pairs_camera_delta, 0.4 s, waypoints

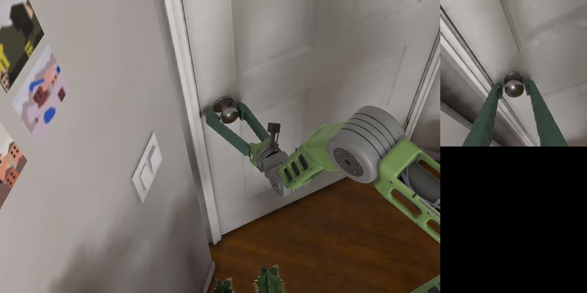R 20 -88 1672, -46 -51 73, 89 -25 38, 71. Camera 2297, -7 -51 -86

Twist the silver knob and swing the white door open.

position x=-3 y=-4 z=+5 rotation rx=+0.0 ry=-0.2 rz=-0.4 grip=-46
